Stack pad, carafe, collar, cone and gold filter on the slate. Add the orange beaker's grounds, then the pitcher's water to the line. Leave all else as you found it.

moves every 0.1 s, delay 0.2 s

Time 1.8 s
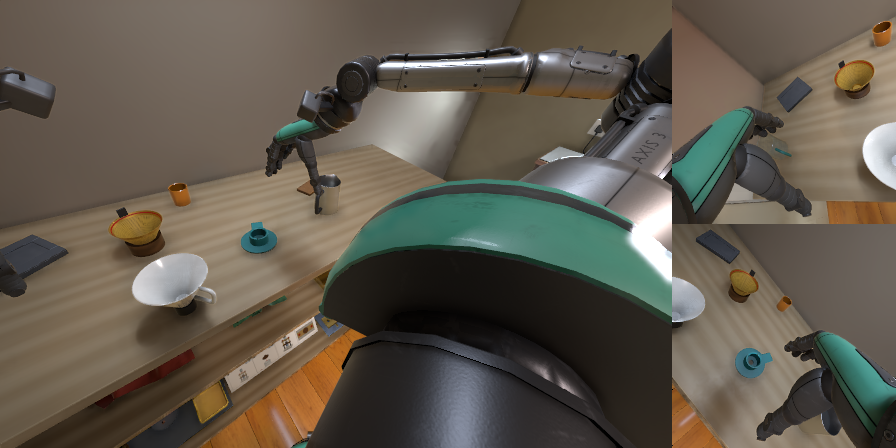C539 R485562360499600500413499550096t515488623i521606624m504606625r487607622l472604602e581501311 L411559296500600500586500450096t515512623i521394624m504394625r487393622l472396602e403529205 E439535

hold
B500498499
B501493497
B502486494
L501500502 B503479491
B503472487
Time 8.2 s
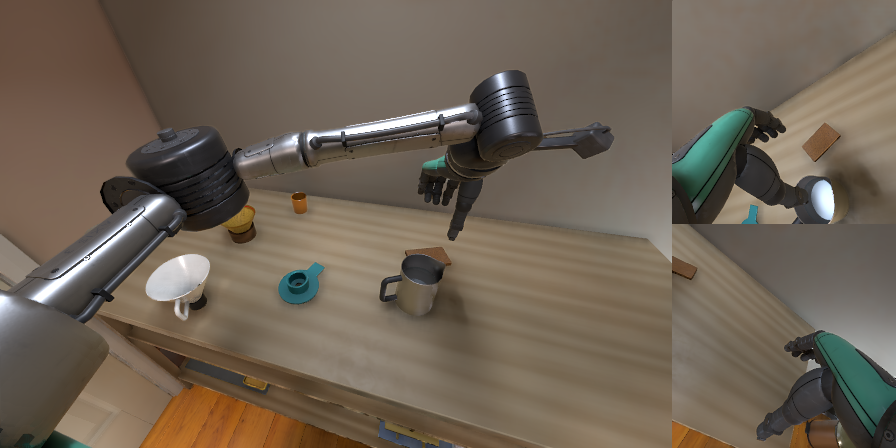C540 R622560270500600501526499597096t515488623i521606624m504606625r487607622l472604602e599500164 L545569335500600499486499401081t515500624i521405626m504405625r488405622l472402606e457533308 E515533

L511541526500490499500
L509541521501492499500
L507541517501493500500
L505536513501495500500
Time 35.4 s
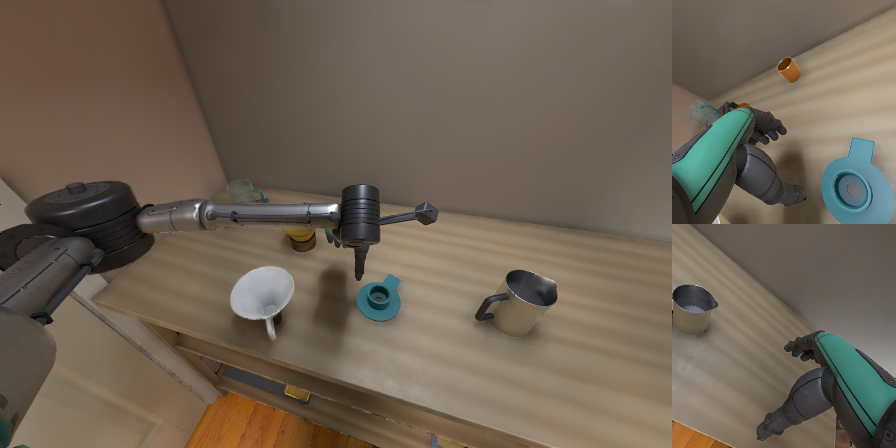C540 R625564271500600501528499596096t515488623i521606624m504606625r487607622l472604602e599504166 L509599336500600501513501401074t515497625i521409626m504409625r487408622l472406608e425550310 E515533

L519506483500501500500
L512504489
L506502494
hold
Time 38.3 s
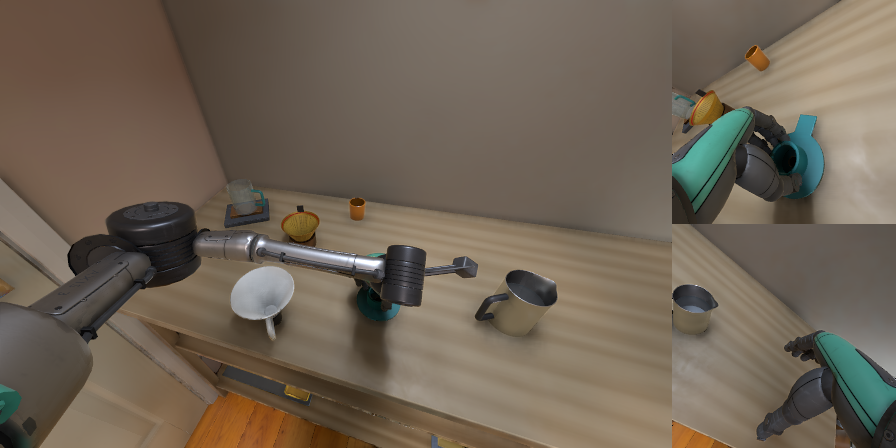C540 R625564271500600501528499596096t515488623i521606624m504606625r487607622l472604602e599504166 L520614326500600500511500401042t515482624i521426625m504425625r488432622l473429609e439559311 E515533

hold
L500497500t502480496
L500493500t501486498i499509499m500507499
L500488500e499492502
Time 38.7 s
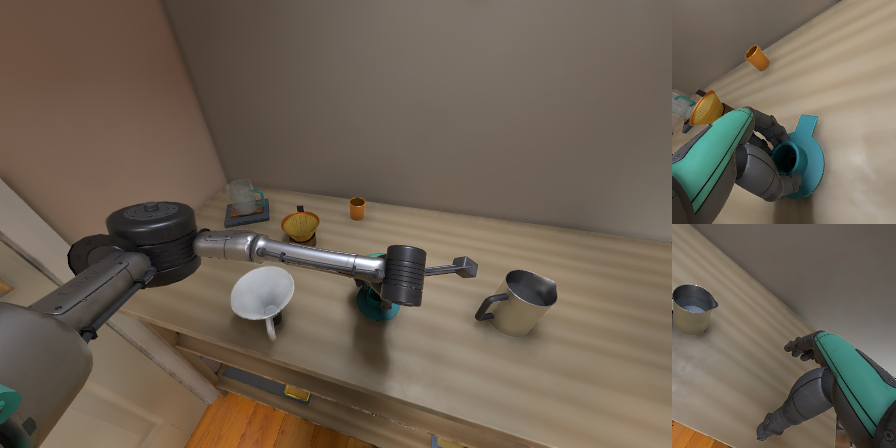C540 R625564271500600501528499596096t515488623i521606624m504606625r487607622l472604602e599504166 L520613326500600500511500401042t515482624i522426626m504425625r488432622l473430609e439559311 E515533

L499484500i499509498
L495479503499500500500t502485498m500506498
L491476508
L484475515
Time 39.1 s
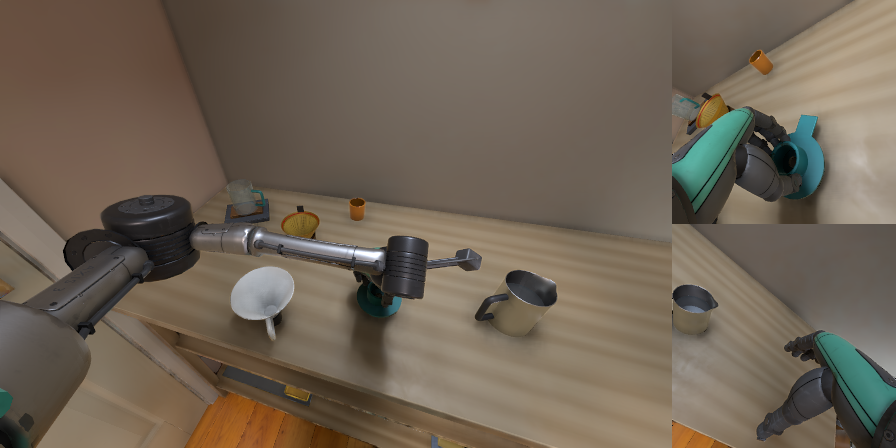C540 R625564271500600501528499596096t515488623i521606624m504606625r487607622l472604602e599504166 L520609326500600500511500401042t515483624i521427626m504426626r488432622l473430609e439556312 E515533

L477477520
L469479527t501484497
L464481531t501482496i499510498m500506498e463486492
L461482535t501479496i499511498m500507498e463485490
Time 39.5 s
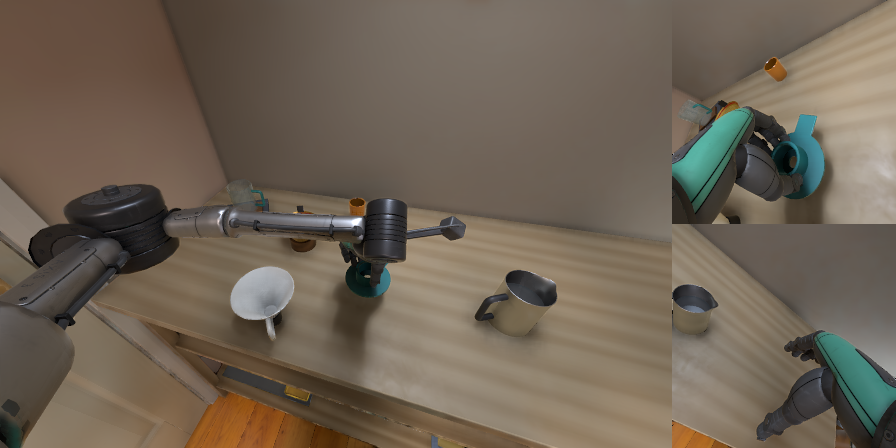C540 R625564271500600501528499596096t515488623i521606624m504606625r487607622l472604602e599504166 L513599332500600499511499401042t516483625i521427625m504426625r488432622l473430609e432552312 E515533

L460482536e465487488
L459483536i500512498e469489487
L459484536
L459485536
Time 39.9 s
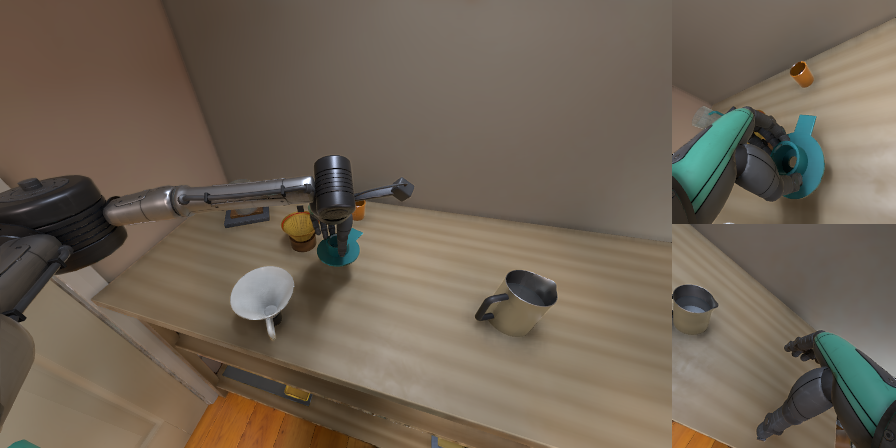C540 R625564271500600501528499596096t515488623i521606624m504606625r487607622l472604602e600504166 L498592347500600499511499401042t516482624i521426626m504426625r488432622l473430609e417547308 E515533

L459485536
L458487537
L458488537
L458490537e486494490
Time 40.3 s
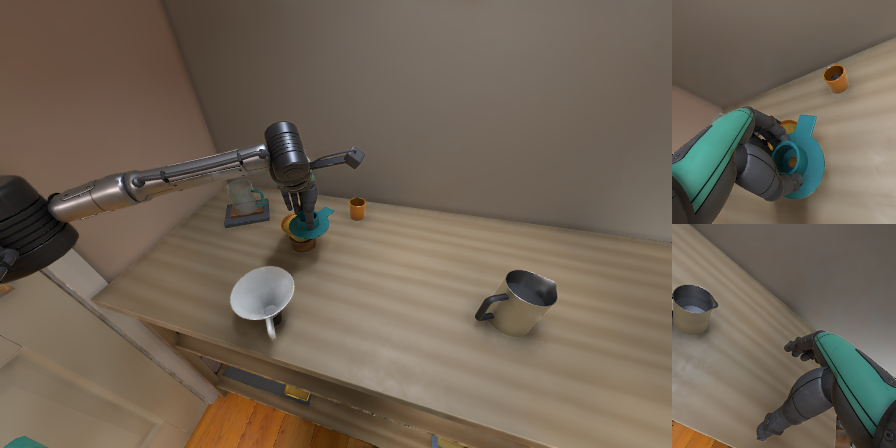C540 R625564271500600501528499596096t515488623i521606624m504606625r487607622l472604602e599504166 L481586361500600499511499401042t516482624i521426626m504426625r488432622l473430609e406544303 E515533

L458491537e489493492
L458492537
L458493537
L458493537
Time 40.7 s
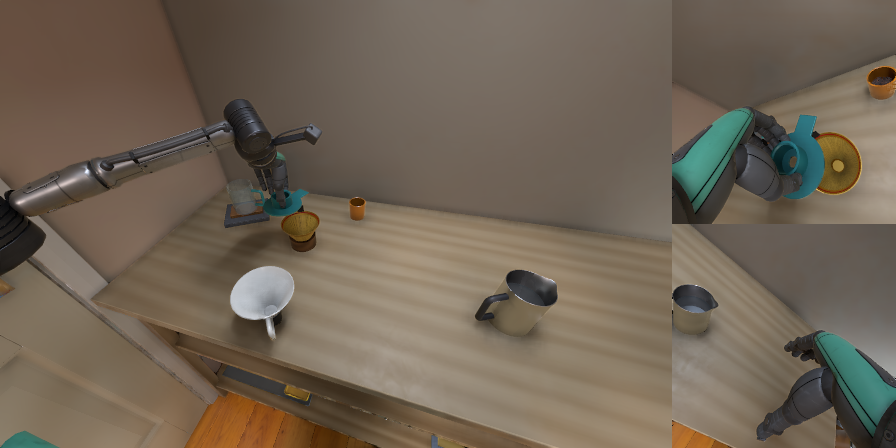C540 R625564271500600501528499596096t515488623i521606624m504606625r487607622l472604602e599504166 L464582377500600499511499401042t516482624i521426626m504426625r488432622l473430609e401541299 E515533

L458494537
L458495537t500480495
L458496537
L461498535
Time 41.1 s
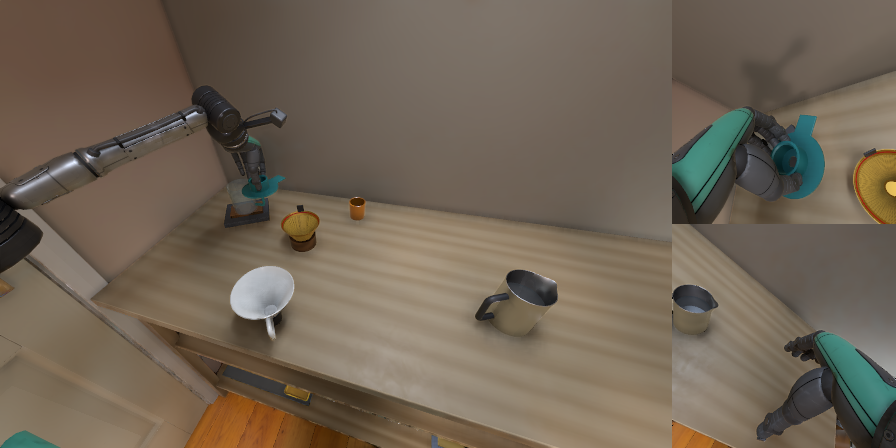C540 R625564271500600501528499596096t515488623i521606624m504606625r487607622l472604602e599504166 L447579392501600499511499401042t516482624i521426626m504426625r488432622l473430609e400541299 E515533

L465499531e514496511
L472502525
L479505519
L487508512
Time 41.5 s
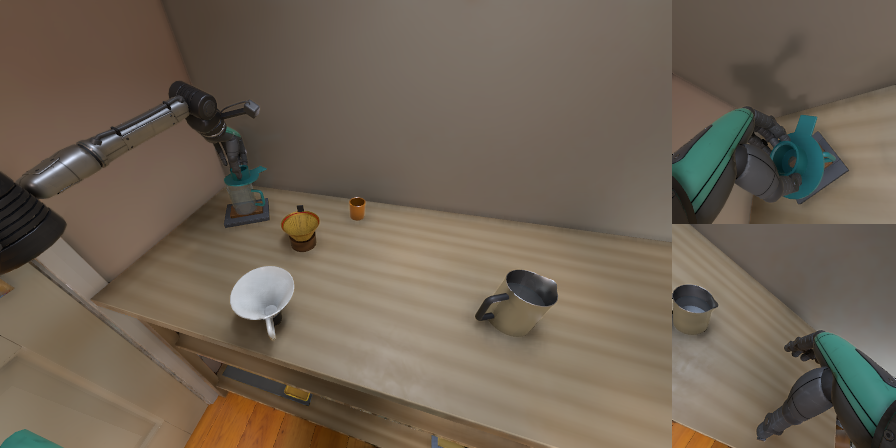C540 R625564271500600501528499596096t515488623i521606624m504606625r487607622l472604602e599504166 L432579406501600499511499401042t515482624i521426626m504425625r488432622l473430609e405541302 E515533

L493507507
L498505503t500483497i499510498
L500503501t500486498i499509498m501507498
hold
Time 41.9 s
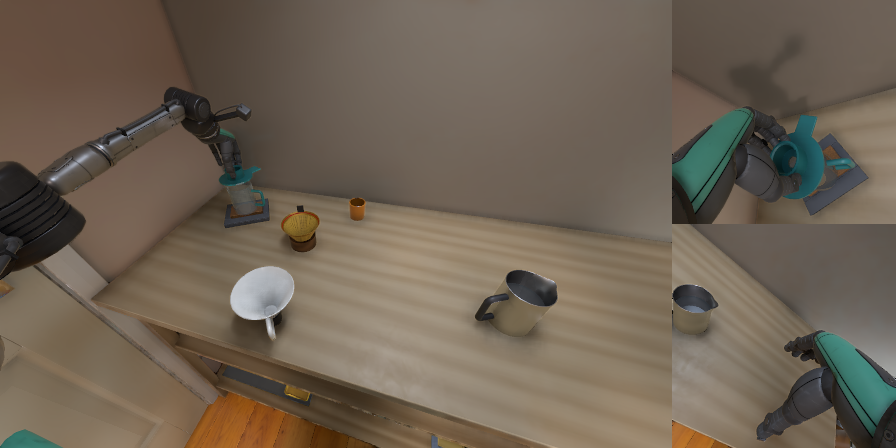C540 R625564271500600501528499596096t515488623i521606624m504606625r487607622l472604602e599504166 L427582411501600499511499401042t515482624i521426626m504425625r488432622l473430609e409541304 E515533

Lm501506499
Lt501485498i500508499
Lt501483497i500509498
Lt501485498i500508499
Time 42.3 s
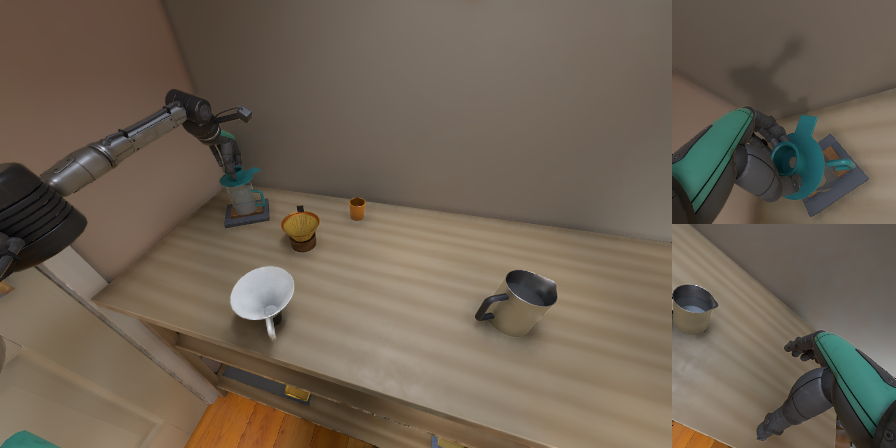C540 R625564271500600501528499596096t515488623i521606624m504606625r487607622l472604602e599504166 L427582411501600500511500401042t515483624i521427625m504426625r488432622l473430609e409541305 E515533

L501501499
L501502499501500501500
L501504499
L500505499501500502500
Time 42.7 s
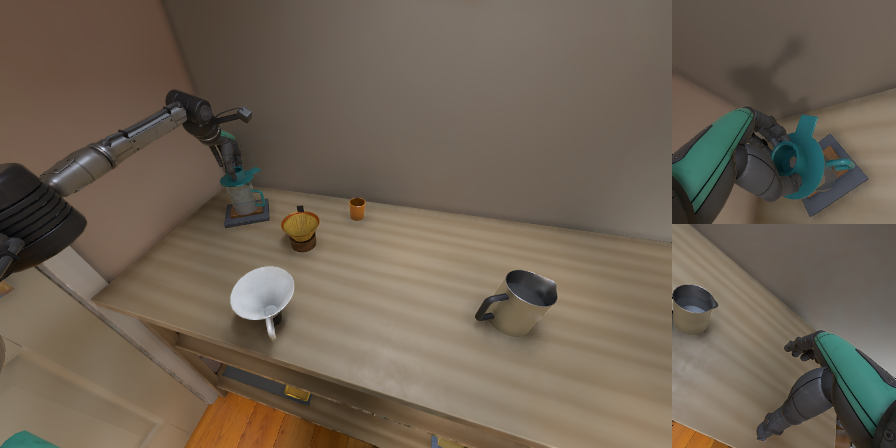C540 R625564271500600501528499596096t515488623i521606624m504606625r487607622l472604602e599504166 L427583411501600500511500401042t515483624i521426626m504425626r488432622l473430609e409541304 E515533

L500508499
L500509499
L500508499
L500505500
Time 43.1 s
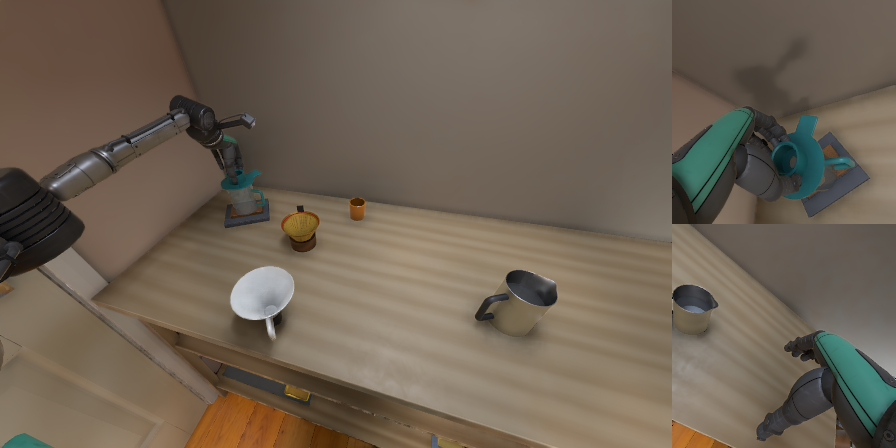C540 R625564271500600501528499596096t515488623i521606624m504606625r487607622l472604602e599504166 L427585410498600501511501401042t515483624i521426626m504425626r488432622l473430609e408542304 E515533

L500503500t501493499i500504499m500503499
Lt501500500i500501500m500501500
Lt500501500i500499500m500499500r500499500l500499500
Lt500501500i500498500m500498500r500498500l500498500
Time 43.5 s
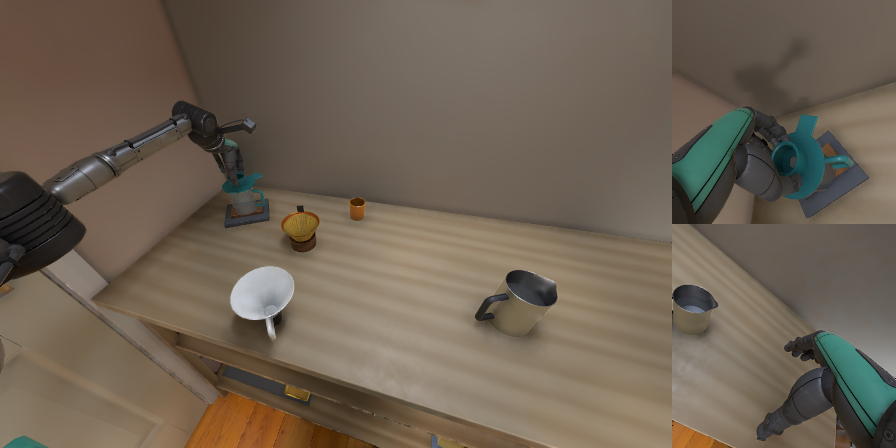C540 R625564271500600501528499596096t515488623i521606624m504606625r487607622l472604602e600504166 L427587410498600501511501401043t515483624i521426626m504425625r488432622l473430609e408543304 E515533

Lt500501500i500497500m500497500r500497500l500497500
Lt500502500i500497500m500497500r500496500l500496500
Lt500507500i500491500m500492500r500489500l500487500
Lt500508500i500490500m500491500r500484500l500485500
Lt500505500r500488500
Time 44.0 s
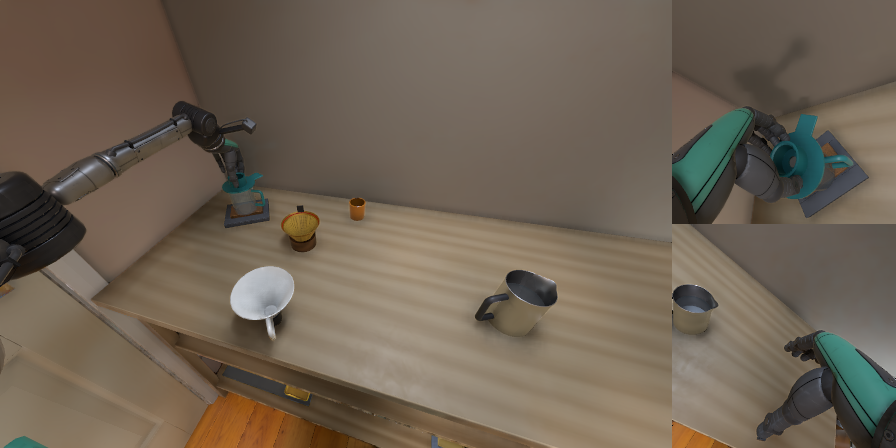C540 R625564271500600501528499596096t515488623i521606624m504606625r487607622l472604602e599504166 L427588410498600501511501401048t515486624i521423626m504422626r487429622l473427609e408543304 E515533

Lt500502500
Ll500499500
Ll500499500
hold
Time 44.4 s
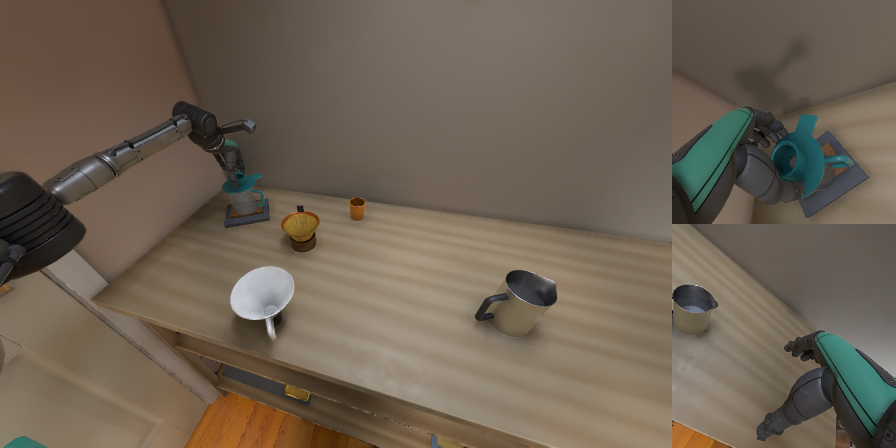C540 R625564271500600501528499596096t515488623i521606624m504606625r487607622l472604602e599504166 L427588410498600501511501401065t515493624i521413626m504413626r487414622l472411609e408543304 E515533

Li500501500
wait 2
L500497500
L500493500
L500488499
L501484498
L502480493499500498500
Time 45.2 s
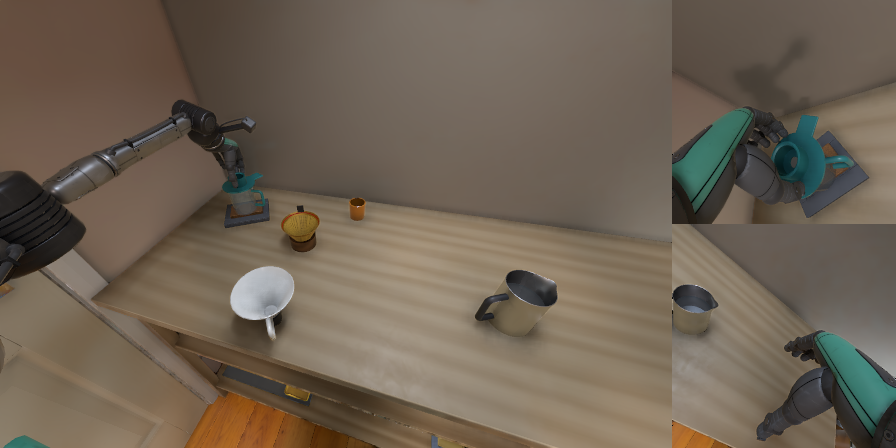C540 R625564271500600501528499596096t515488623i521606624m504606625r487607622l472604602e600504166 L427586410498600501511501401064t515493624i521414626m504413626r487414622l472411609e408543304 E515533

L504479486498500495500t500497500i500501500m500503500r500502500l500501500
L507482475496499492500t500492500i500507500m500508500r500508500l500507500
L510488466494499489500t500488500i500511500m500512500r500512500l500510500
L513496457492498486500t500489500i500511500m500511500r500511500l500510499e473497479
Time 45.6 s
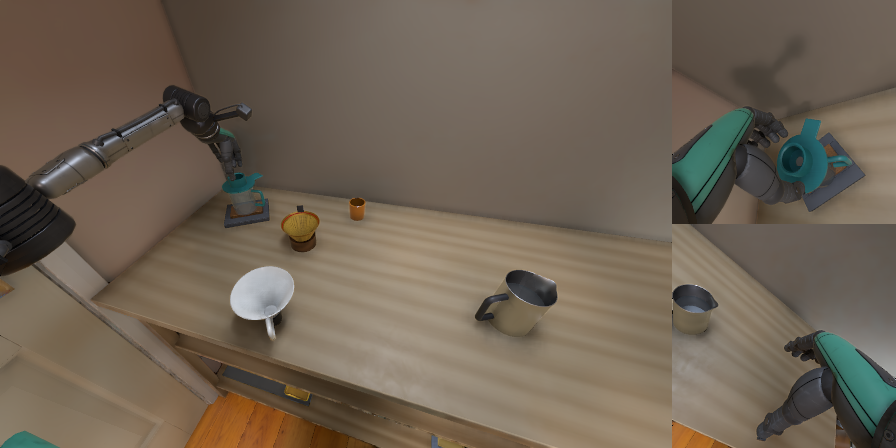C540 R625564271500600501528499596096t515488623i521606624m504606625r487607622l472604602e599504166 L428579408501600500511500401063t515492624i521414626m504414626r487414622l472412609e406541302 E515533

L515504451490498484500t500497500i500505500m500506500r500506500l500503500
L517509447489498482500t500497500i500503500m500503500l500503500
L518513446489499481500i500503499m500501499
L518516445490499481500t500492499i499506499m500503499
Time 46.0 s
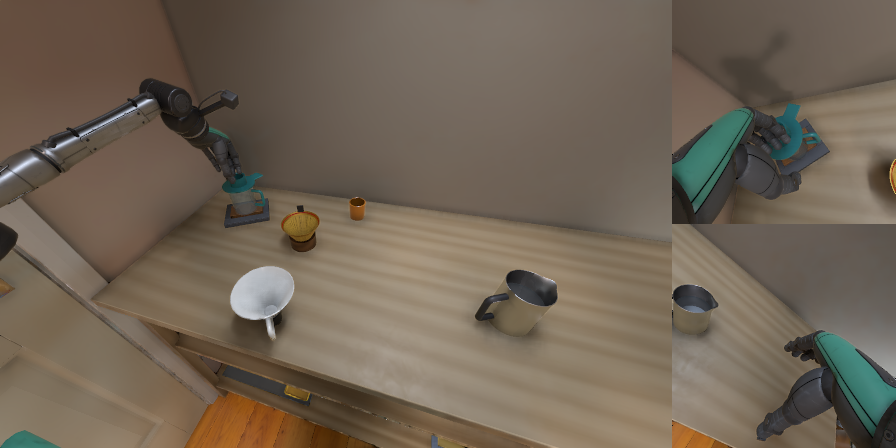C540 R625564271500600501528499596096t515488623i521606624m504606625r487607622l472604602e599504166 L434577391519598491512488401040t515481625i521426626m504427626r487427622l472423609e395540294 E515533

L517517445490498482500t500499500i500501500m500501500l500501500
L517518445489498482500m500499500
L518518446489498482500
L517518447489499482500i500499500
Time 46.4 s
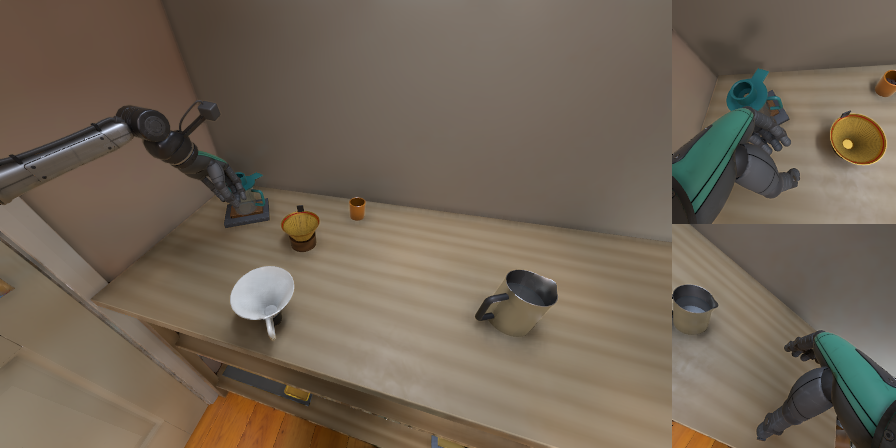C540 R625564271500600501528499596096t515488623i521606624m504606625r487607622l472604602e600504166 L441582369542588479509473404032t515476624i521430625m504429625r487427622l472425609e384541280 E515533

L516518449490499483500
L514515456491498485500
L512512464493498487500
L509509475495499491500
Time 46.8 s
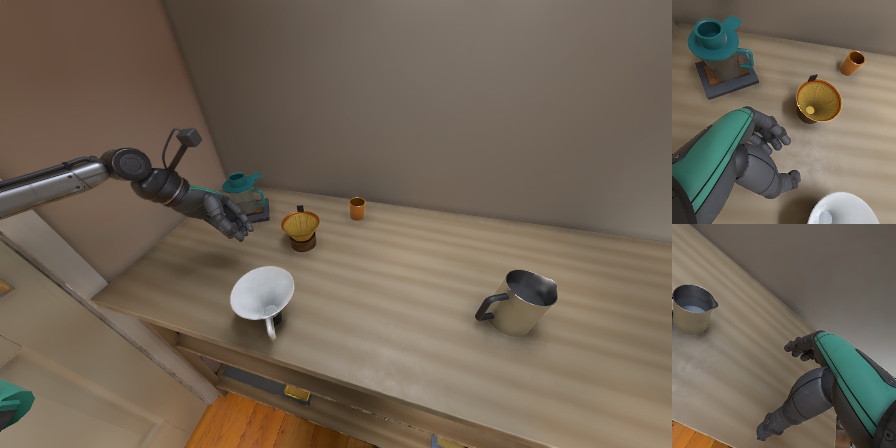C540 R625564271500600501528499596096t515488623i521606624m504606625r487607622l472604602e599504166 L449589347561572468503458409036t515479625i521428625m504427625r487427622l472425609e377538267 E515533

L505506484497500494500
L503503492
L501501497499500499500
hold
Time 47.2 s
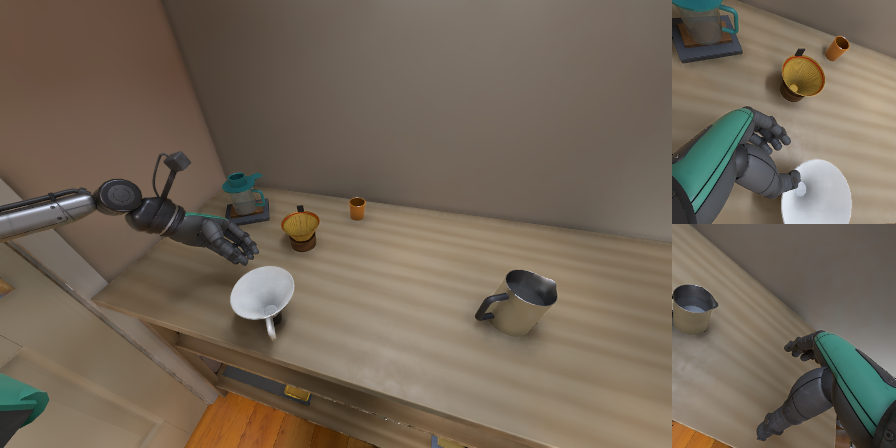C540 R625564271500600501528499596096t515488623i521606624m504606625r487607622l472604602e599504166 L453592336571561465499451413036t515479625i521428625m504427625r487427622l472425609e375536260 E515533

hold
L501501500
L504504498t500497500i500503500m500502500r500504500l500502500
L508507496t500495500i500505500m500504500r500505500l500505500
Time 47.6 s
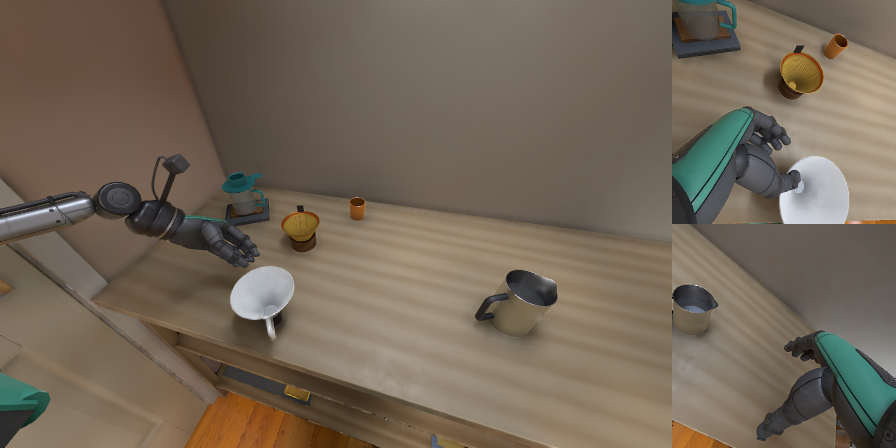C540 R625564271500600501528499596096t515488623i521606624m504606625r487607622l472604602e599504166 L453592335571560464498451413036t515479625i521428625m504427625r487427622l472425609e375536259 E515533

L511509495m500504500
L513510494t500497499m499500500
L513511494t501491498i500505499m500502500
L513511494t500499500i500501500m500500501
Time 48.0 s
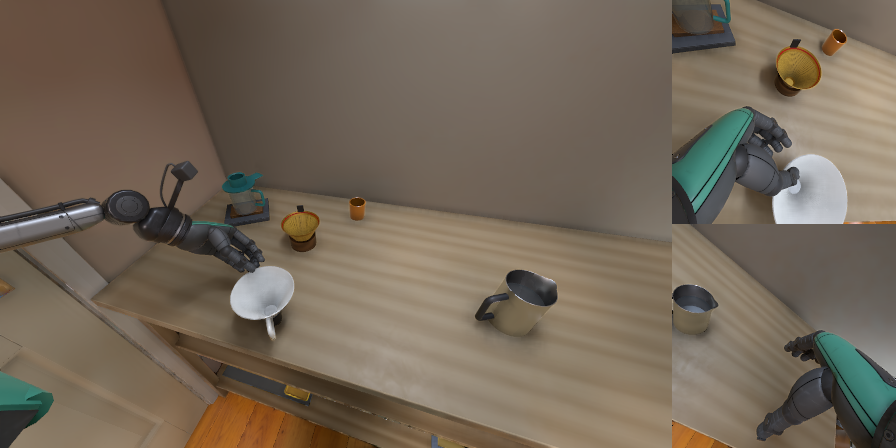C540 R625564271500600501528499596096t515488623i521606624m504606625r487607622l472604602e599504166 L456595334571560464498450413027t515474624i521433625m504431625r487432622l472429609e375536260 E515533

L512510494t500495499i500503499m500502500r500505500l500505500
L509507495t499502501i500501500m500502500r500503500l500502500
L506504497t500498501i500503501m500505500r500505500l500505500
L502502499m500505500
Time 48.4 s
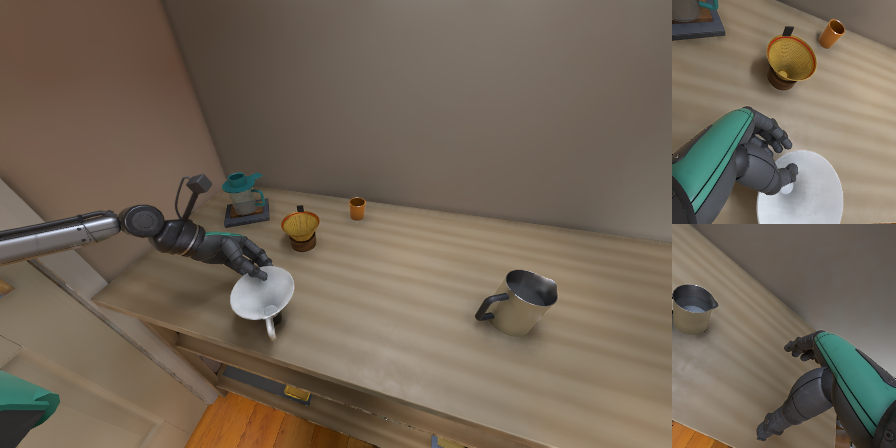C540 R625564271500600501528499596096t515488623i521606624m504606625r487607622l472604602e599504166 L461600331571560464498450413021t515469623i521436625m504432625r487435622l472432609e375537262 E515533

Lt500498500i500502500m500505500
Lt501489497i500507498m500503499
Lt500498500i500504500m500502500r500503500l500503500
Lt499498500i500504500m500505500r500506500l500506500
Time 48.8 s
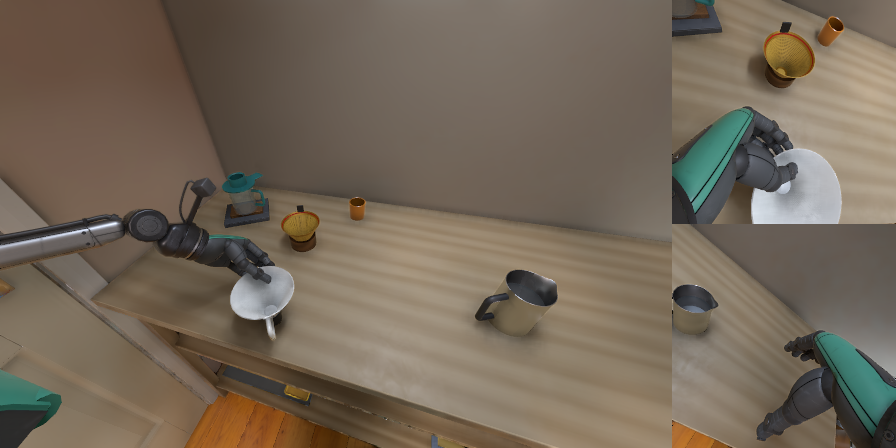C540 R625564271500600501528499596096t515488623i521606624m504606625r487607622l472604602e599504166 L462600331571560464498450413015t515468624i521439625m504438625r487438622l472436609e376538263 E515533

Lt499500501i500503500r500506499
Lt500497501i500505500m500505500r500506499l501506500
Lt500497500i500504500m500505500r500506500l500506500
Lt500496500i500505500m500505500l500505500
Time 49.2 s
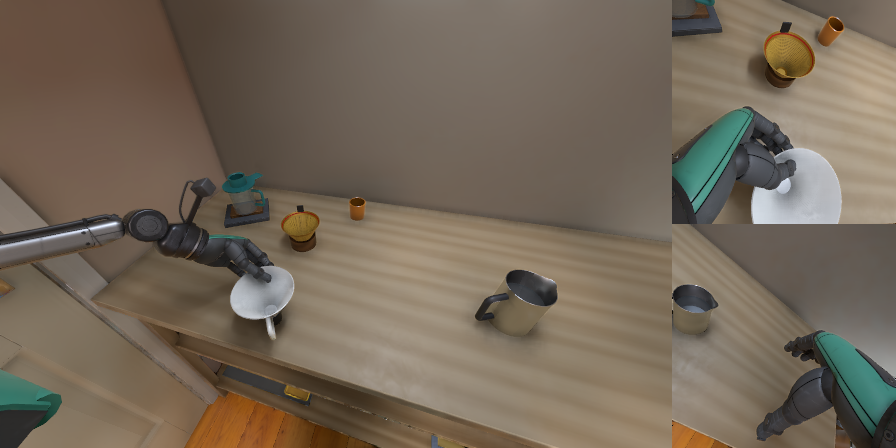C540 R625564271500600501528499596096t515488623i521606624m504606625r487607622l472604602e599504166 L462600331571560464498450413005t515464624i521444625m504443625r487444622l472442609e376538262 E515533

Lt500498500i500501500m500503500r500503500
Lt501487495i499507497m500502498r500503500l500503500
Lt503475489i498513494m500504497
Lt504468484i498517492m501506496
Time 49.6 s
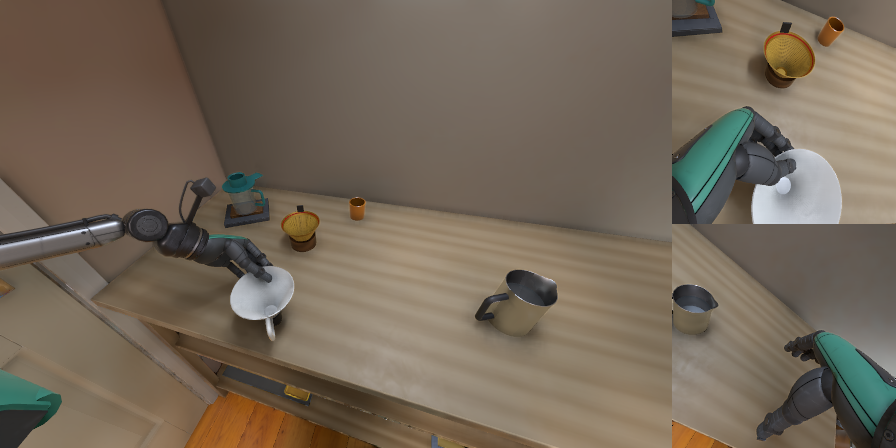C540 R625564271500600501528499596096t515488623i521606624m504606625r487607622l472604602e599504166 L462600331571560464498450413000t515462625i521447626m504447626r487449622l472447610e376538262 E515533

Lt504471485m501507496r501505498
Li498518491m501508496r501506497l501501500
hold
hold
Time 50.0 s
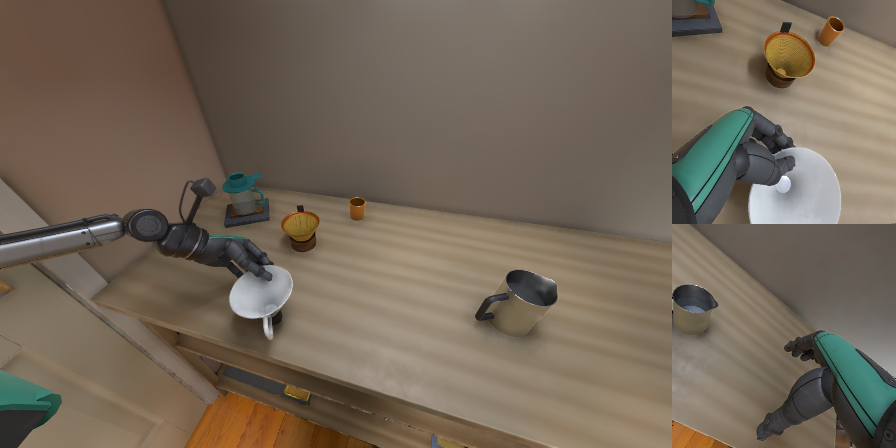C540 R625564271500600501528499596096t515488623i521606624m504606625r487607622l472604602e599504166 L462600331571560464498451413000t516459624i525448625m505447624r487451622l472449610e376538262 E515533

L500497500
L500493500t504472486i500520491r501503499
L500487500
L499482501
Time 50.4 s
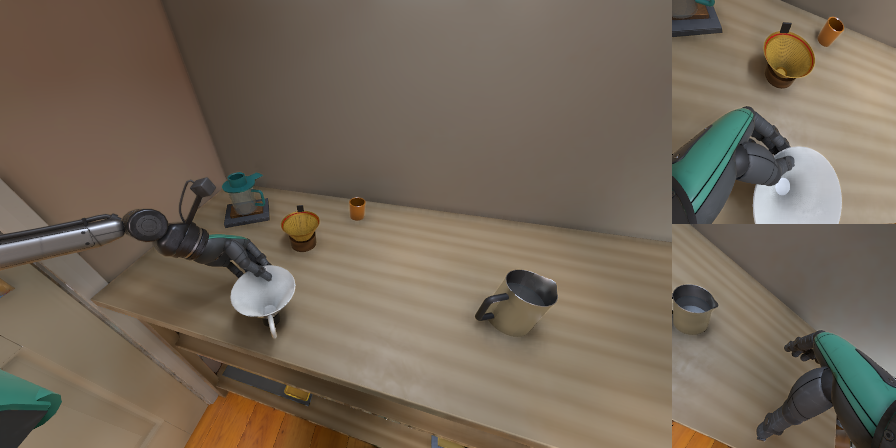C540 R625564271500600501528499596096t515488623i521606624m504606625r487607622l472604602e599504166 L462600331571560464498451413000t515459623i519446625m505447624r487453621l473450610e376538262 E515533

L496477506500498500500
L493474512499496500500
L488474521500492500500
L483475529500489500500
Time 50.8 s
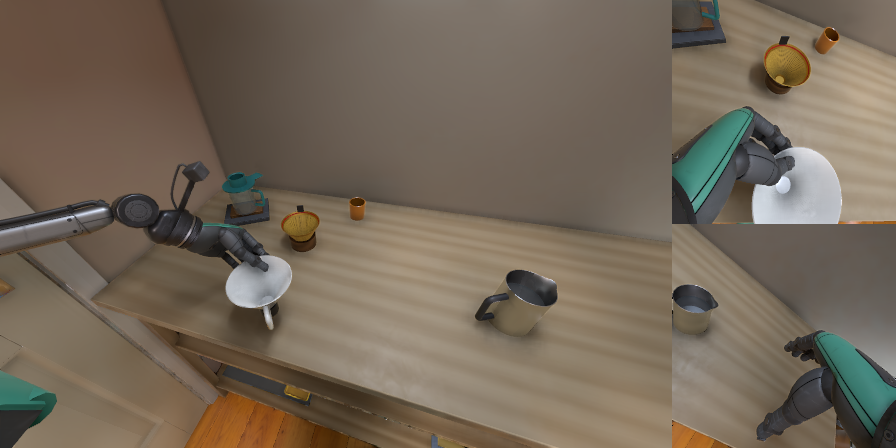C540 R625564271500600501528499596096t515488623i521606624m504606625r487607622l472604602e599504166 L461593332572560466500451413000t515459624i522447626m505447624r487452622l473450610e375536261 E515533

L477478537500486500500
L474479543500485500500
L472480547500483500500
L472480548500482500500
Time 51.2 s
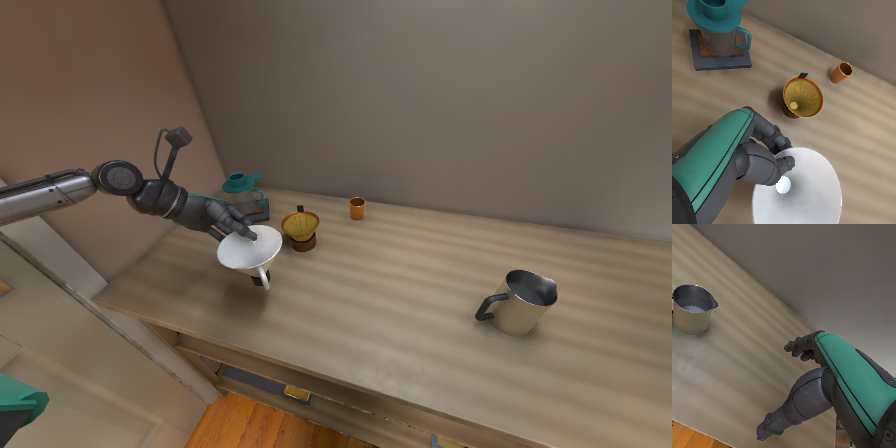C540 R625564271500600501528499596096t515488623i521606624m504606625r487607622l472604602e599504166 L454583345576560477514451414000t515459624i522447626m505447624r487452622l473450610e375536262 E515533

L472480547500482500500
L472480547500482500500
L472480547500482500500
L473480548500482500500e511503525
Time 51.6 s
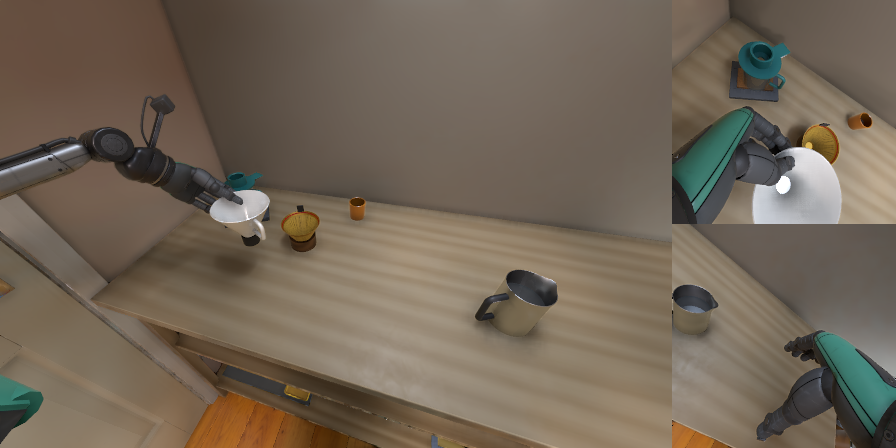C540 R625564271500600501528499596096t515488623i521606624m504606625r487607622l472604602e599504166 L443575365580560496534450420000t515459624i522447626m505447624r487452622l473450610e378538268 E515533

L473480548500482500500
L473479548500482501500
L473481547500482501500m500507497r501505498
L473481547501482501500
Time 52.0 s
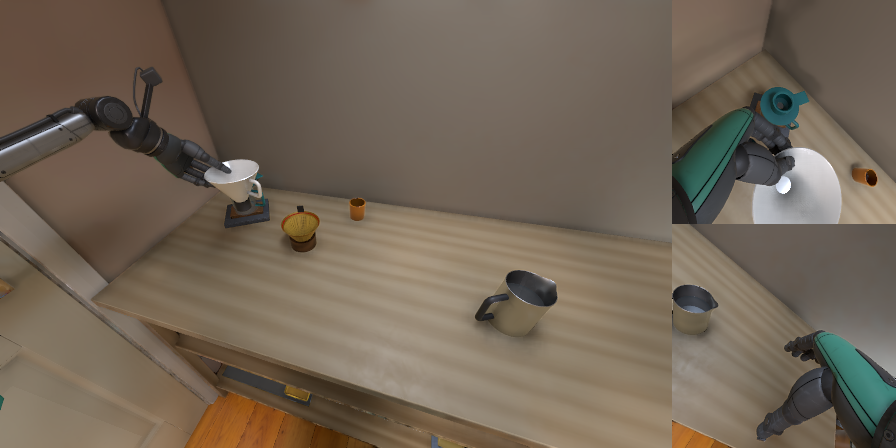C540 R625564271500600501528499596096t515488623i521606624m504606625r487607622l472604602e600504166 L432567385579560516552450431000t515459624i522447626m505447624r487452622l473450610e382540278 E515533

L474484545501483501500
L477488542500484500500t504472486r501503498
L481494535500486500500
L485499528501489501500
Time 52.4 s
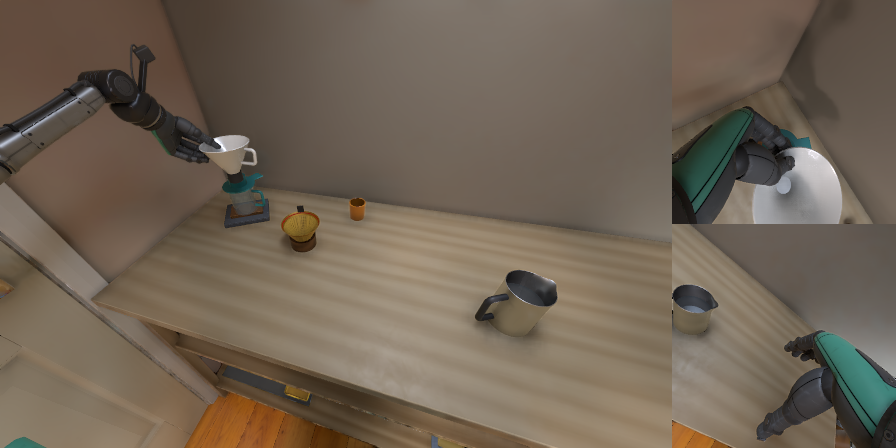C540 R625564271500600501528499596096t515488623i521606624m504606625r487607622l472604602e600504166 L421560405573560533567450445000t515459624i522447626m505447625r487452622l473450610e392540290 E515533

L490504518501493501500r501505497
L495506510501496501500
L498506504
L499504501
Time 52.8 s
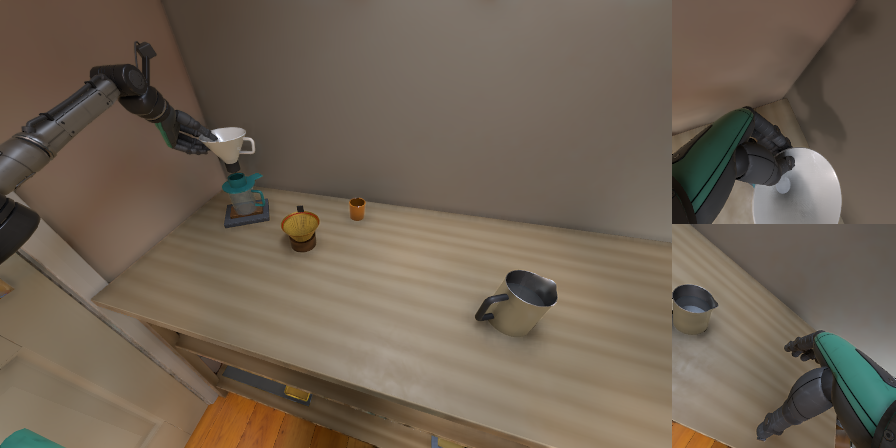C540 R625564271500600501528499596096t515488623i521606624m504606625r487607622l472604602e599504166 L416561415568560543573450454000t515459624i522447626m505447625r488452621l473450610e401539299 E515533

hold
hold
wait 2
L500501499500500499500
L500502498501500499500
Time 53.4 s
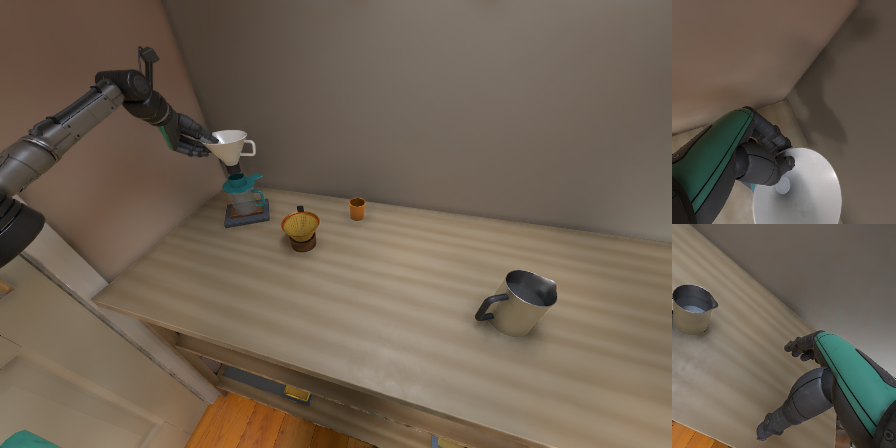C540 R625564271500600501528499596096t515488623i521606624m504606625r487607622l472604602e600504166 L415562416567560544574451455000t515459624i522447626m505447625r488452621l473450610e402539300 E515533

L500503497502500499500
L500505496502500499500
L500507497e493500493
L500510498501500499500i498520490m500506497r501504498
